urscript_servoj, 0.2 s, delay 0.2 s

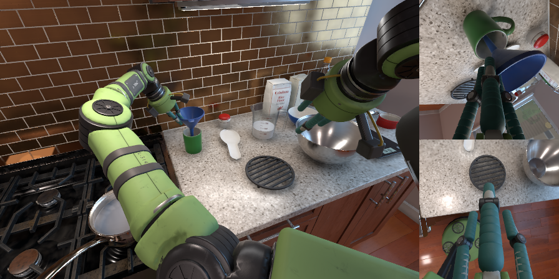R joints 134 8 -82 102 -83 79 -151, 394 120 337, 57 30 -77, 81 -38 45, 46. L joints -44 116 32 53 -45 70 -80, 540 553 170, 44 -21 -87, 77 59 25, 8. Torso joints 724. Camera -31 149 552, 74 36 -57, 41 -91 -3
servoj([2.3352, 0.1379, -1.4348, 1.7839, -1.4416, 1.3864, -2.6405]) # right
rq_move(139) # right
servoj([-0.7630, 2.0258, 0.5658, 0.9224, -0.7786, 1.2301, -1.4033]) # left
rq_move(234) # left
set_torso([0.724])

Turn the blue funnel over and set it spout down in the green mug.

servoj([-0.8332, 1.9765, 0.5491, 0.9963, -0.7706, 1.1093, -1.4252]) # left
rq_move(255) # left
